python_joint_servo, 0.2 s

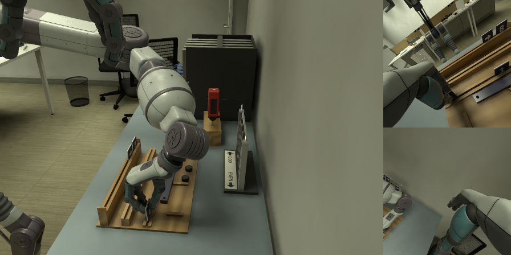R joints 16 124 23 119 102 -58 45, 605 -339 1339, 0 0 -100, 100 0 0, 119, tips 21 -14 152, 30 130 154, 6 130 155. L joints 101 9 -102 71 116 -92 -121, 632 -84 843, 1 0 -100, 100 -1 1, 0, tips 22 -48 153, 30 -68 155, 6 -69 154. Torso joints 489. Base. Camera 808 -720 1433, -7 88 -47, 100 8 0
right.servo_j([0.277, 2.165, 0.405, 2.078, 1.774, -1.006, 0.782])
right.gripper.move(0.119)
right.move_thumb(0.021, -0.014, 0.152)
right.move_index(0.030, 0.130, 0.154)
right.move_middle(0.006, 0.130, 0.155)
left.servo_j([1.757, 0.164, -1.782, 1.232, 2.025, -1.600, -2.120])
left.gripper.move(0.000)
left.move_thumb(0.022, -0.048, 0.153)
left.move_index(0.030, -0.068, 0.155)
left.move_middle(0.006, -0.069, 0.154)
torso.move(0.489)
base.move(0.000, 0.000, 0.000)

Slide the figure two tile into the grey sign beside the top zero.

right.servo_j([0.275, 2.166, 0.405, 2.078, 1.773, -1.005, 0.783])
left.servo_j([1.784, 0.195, -1.769, 1.252, 2.064, -1.584, -2.053])
left.move_thumb(0.023, -0.061, 0.149)
left.move_index(0.029, -0.060, 0.152)
left.move_middle(0.006, -0.065, 0.153)
